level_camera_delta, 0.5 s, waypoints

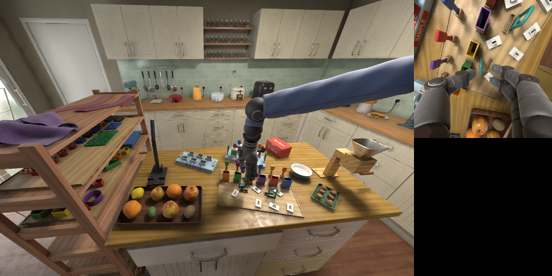R 198 522 534, 1 100 0, 17 0 -98, 31, tips 0 -28 176, 15 26 178, -15 26 178. Base. Head -5 30. Camera 640, 0 50 87, 100 0 0

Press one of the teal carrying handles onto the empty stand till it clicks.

R497526505500501500485t500507500i500491500m500491500 B500500500 E501500
